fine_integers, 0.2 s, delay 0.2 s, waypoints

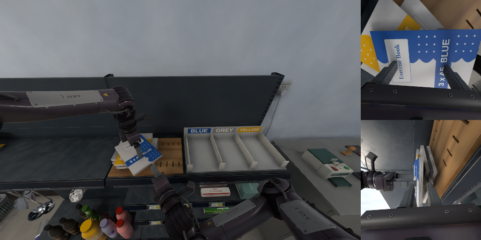R 440 90 1127, 87 46 -15, -6 -20 -98, 26. L 557 199 1138, 0 0 -100, -81 -58 0, 100. Base. Camera 144 -5 1595, 81 -3 -58, -4 -100 0
43950,8972,112700,-16135,8166,-8943,2601,55698,19939,113781,27921,-14358,84,9982,0,0,0

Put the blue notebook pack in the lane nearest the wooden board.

42221,10649,112300,-14341,8702,-8923,2601,55082,19566,113581,26559,-16848,12,10000,3,-2,-7
